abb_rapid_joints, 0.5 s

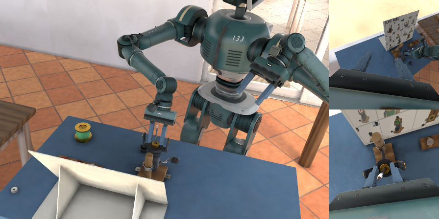R joints 80 19 -91 93 -119 72 55, 517 7 170, 36 16 -92, 40 -92 0, 33. L joints 59 70 -17 137 -98 95 41, 398 267 435, 69 -18 -70, -25 -97 -1, 68. Torso joints 481. Base. Camera 1300 605 970, -67 -49 -56, -63 77 9
T_ROB_R: MoveAbsJ [80.1,18.8,-91.1,93.5,-118.6,72.3,55.0], vmax, fine, tool0;
T_ROB_R: g_MoveTo 32.5;
T_ROB_L: MoveAbsJ [59.0,70.1,-16.7,136.9,-98.1,94.9,41.1], vmax, fine, tool0;
T_ROB_L: g_MoveTo 68.3;
Set_torso [480.6];
Set_base [0.0,0.0,0.0];

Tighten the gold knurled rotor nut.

T_ROB_R: MoveAbsJ [78.7,22.1,-87.1,82.5,-91.0,64.9,-21.6], vmax, fine, tool0;
Set_base [0.1,-0.1,0.0];
